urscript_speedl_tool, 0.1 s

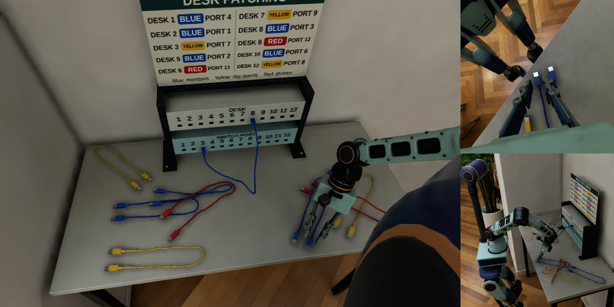R 263 776 339, -21 92 -35, -86 0 51, 26. Base. Camera 820, 1 77 64, 100 -2 0

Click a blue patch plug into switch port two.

speedl(in_tool([-0.025, 0.005, 0.061, 0.00, 0.00, 0.00]), a=5)
rq_move(207)
set_base([0.000, 0.000, 0.00])
